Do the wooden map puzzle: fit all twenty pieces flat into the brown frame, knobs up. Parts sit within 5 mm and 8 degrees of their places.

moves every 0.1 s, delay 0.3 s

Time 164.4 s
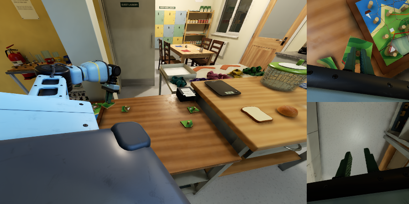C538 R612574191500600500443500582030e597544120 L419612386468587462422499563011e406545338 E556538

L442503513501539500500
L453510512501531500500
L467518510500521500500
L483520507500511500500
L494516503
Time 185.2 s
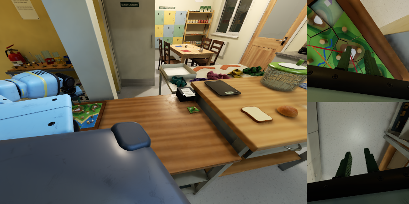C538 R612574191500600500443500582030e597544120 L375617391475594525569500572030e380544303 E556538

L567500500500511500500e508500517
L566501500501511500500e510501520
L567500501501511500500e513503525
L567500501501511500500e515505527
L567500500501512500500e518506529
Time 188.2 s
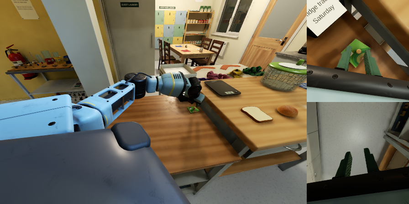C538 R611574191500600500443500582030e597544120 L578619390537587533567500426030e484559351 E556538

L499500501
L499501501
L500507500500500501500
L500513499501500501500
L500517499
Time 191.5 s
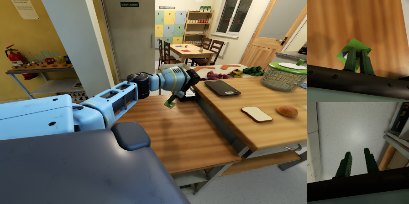C538 R612574191500600500443500582030e597544120 L526612389450587503505500600012e485558351 E556538

L464500499499456500500e468499508
L465500499500456500500e462502508
L465500499500456500500e455502506
L465500499500456500500
L466499499500457500500
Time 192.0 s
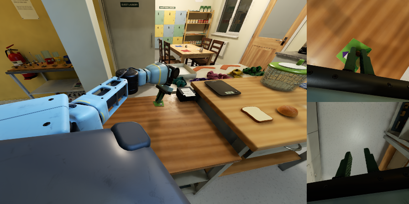C538 R612574191500600500443500582030e597544120 L507612388464587465430500572012e470555355 E556538

L465500500500456500500
L465500500499456500500
L465500500499456500500
L466500501500457500500
L466499501500458500500
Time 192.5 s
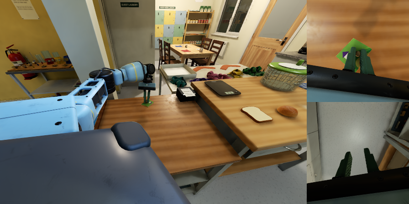C538 R612575191500600500443500582030e597544120 L488612388501587450400500498012e440556354 E556538

L470499501500462500500
L475499501500469500500
L483500501499478500500
L489501501499486500500
L495501501500493500500
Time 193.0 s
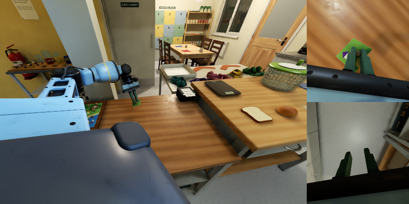C538 R612575191500600500443500582030e597544120 L471612388534587464427501432012e413549343 E556538

L498500500
hold
hold
B500500501
B496503509
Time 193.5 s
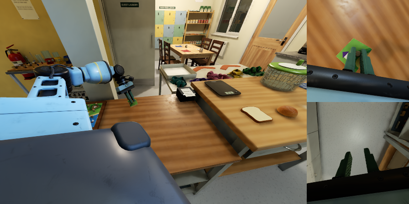C538 R612575191500600500443500582030e597544120 L468612388539587468437500422012e408547340 E556538

B490507524
B482512540
B476516554
B472519563
B470519567
B470519567
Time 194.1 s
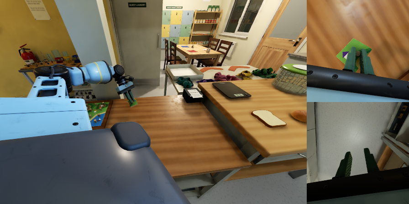C538 R612575191500600500443500582030e597544123 L468612388539587468437500423012e403547338 E556538

B472518563
B476515554
B482512541
B490507524
hold
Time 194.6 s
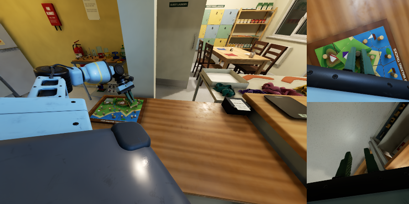C538 R612574191500600500443500582030e597544122 L468612388539586468437500422012e405547339 E556538

hold
hold
hold
hold
hold
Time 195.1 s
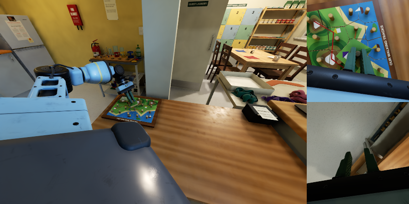C538 R612575191500600500443500582030e596544120 L468612388539587468437500423012e408547340 E556538

hold
L497499505500496500500
L492499512500490500500
L485499522500481500500
L479499531500473500500
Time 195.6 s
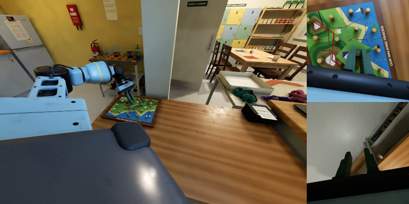C538 R612575191500600500443500582030e597544120 L468612388539587469437500422012e408547340 E556538

L473499539500467500500
L469500544500463500500
L468502546500461500500
L470505543501463501500
L477512534501472501500
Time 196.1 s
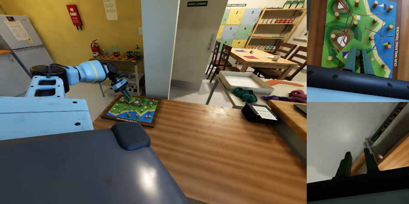C538 R612575191500600500443500582030e597544120 L457611404549586489478500402012e406546338 E556538

L484518524500481500500
L492518513500490500500
L497514505
L499508501
hold
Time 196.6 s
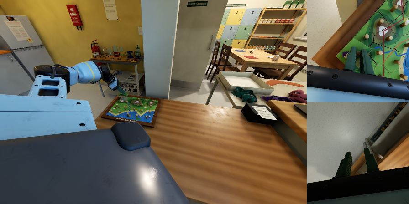C538 R612575191500600500443500582030e597544120 L444617422548587515530499405012e409548340 E556538

hold
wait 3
L501499500
hold
L501500500
hold
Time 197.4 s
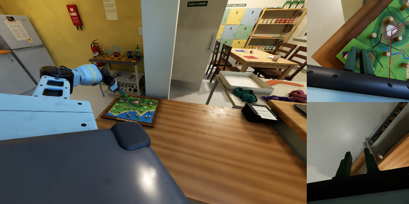C538 R612575191500600500443500582030e597544120 L444620423547587515531500405012e409549341 E556538

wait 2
L500501498
L499502496
L499504497500499500500
L499505499
L499506500
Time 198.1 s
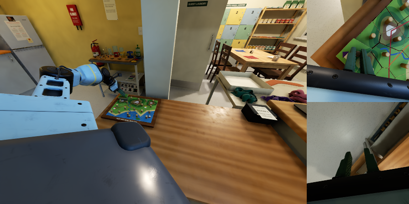C538 R612575191500600500443500582030e597544120 L444621422547587515531500405012e409548340 E556538

L500506500
L501505500
L500505501
L500506501
L500506500
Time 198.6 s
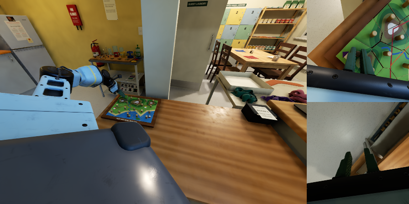C538 R612575191500600500443500582030e597544120 L444624421547587516532500405012e409549341 E556538

L500504500
hold
hold
L500500500500500500510
L500500500500500500519
L500499500
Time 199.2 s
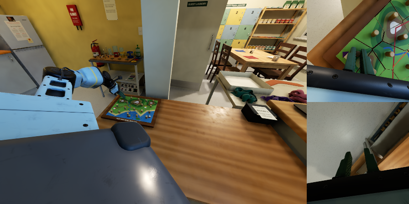C538 R612575191500600500443500582030e597544120 L444626422547587516532500405012e410550342 E556538

hold
hold
L500499500
L500493500
L500484499501500500524
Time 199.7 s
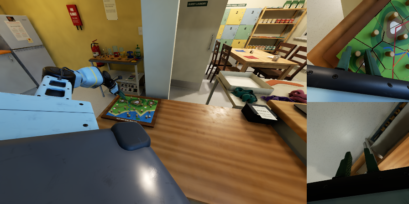C538 R612575191500600500443500582030e597544120 L444625422547587516532500405031e410549341 E556538

L500471497
L501459495500500500540
L503449490499500500528e483489486
L504445486499500500539
L505445481
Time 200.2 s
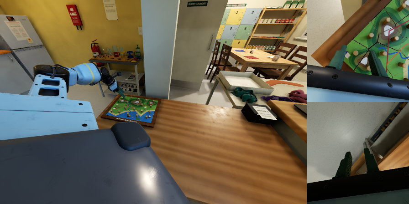C538 R612575191500600500443500582030e597544120 L444613421547587517532501405066e406545338 E556538

L506449477500501500516
L506457477
L506467479
L505477484
L503486490
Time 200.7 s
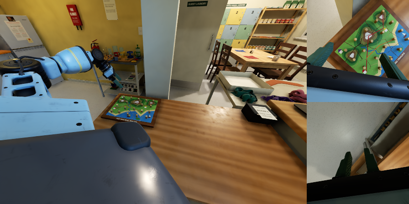C538 R612574191500600500443500582030e597544120 L447585411547587517532501405110e396537328 E556538

L502494495
hold
L500500500
hold
hold
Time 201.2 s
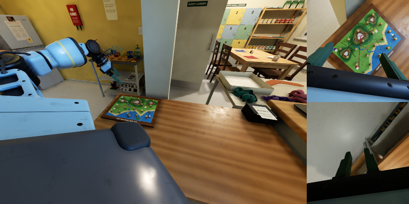C538 R612574191500600500443500582030e597544120 L449578405547587516532501405110e394534325 E556538

hold
hold
hold
hold
hold
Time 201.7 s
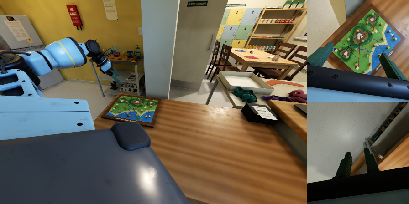C538 R612574191500600500443500582030e597544120 L449578405547587516532500405110e394534325 E556538

hold
hold
hold
hold
hold
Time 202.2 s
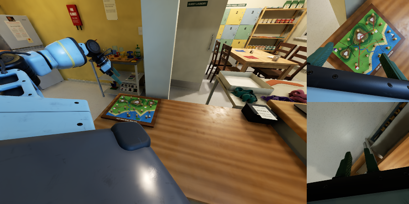C538 R612574191500600500443500582030e597544120 L449578405547587516532500405110e394534325 E556538

done
